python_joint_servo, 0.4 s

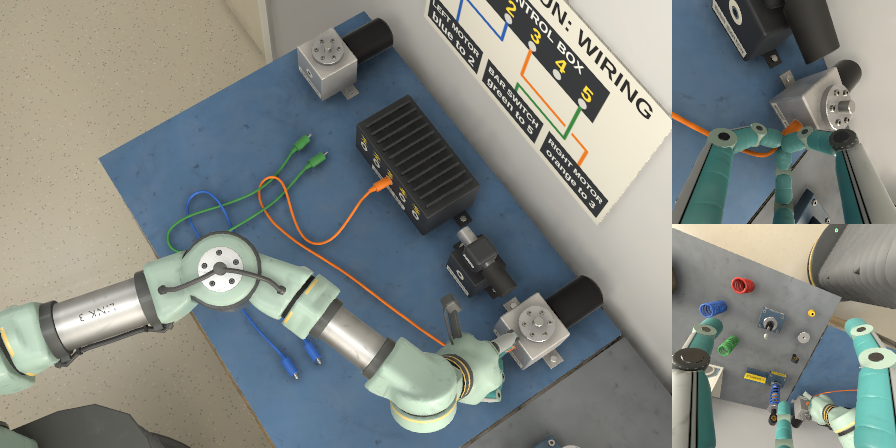R joints 128 46 -94 90 -122 148 79, 450 -287 282, 0 0 -100, 0 100 0, 142, tips 0 -82 147, 71 41 147, -71 41 147. L joints 95 2 -103 63 -145 84 57, 726 9 42, 64 14 -76, 74 16 65, 1, tips 0 5 130, 9 -5 134, -8 -6 133. Torso joints 208. Base. Camera 403 -162 1256, 14 34 -93, 92 -39 0
right.servo_j([2.229, 0.796, -1.638, 1.566, -2.137, 2.577, 1.378])
right.gripper.move(0.142)
right.move_thumb(0.000, -0.082, 0.147)
right.move_index(0.071, 0.041, 0.147)
right.move_middle(-0.071, 0.041, 0.147)
left.servo_j([1.661, 0.035, -1.794, 1.094, -2.528, 1.473, 1.001])
left.gripper.move(0.001)
left.move_thumb(0.000, 0.005, 0.130)
left.move_index(0.009, -0.005, 0.134)
left.move_middle(-0.008, -0.006, 0.133)
torso.move(0.208)
base.move(0.000, 0.000, 0.000)

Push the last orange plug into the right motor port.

right.servo_j([2.232, 0.799, -1.636, 1.574, -2.136, 2.579, 1.381])
left.servo_j([1.670, 0.049, -1.801, 1.141, -2.543, 1.492, 1.029])
left.gripper.move(0.000)
left.move_thumb(0.000, 0.001, 0.127)
left.move_index(-0.005, 0.003, 0.123)
left.move_middle(0.005, 0.003, 0.123)
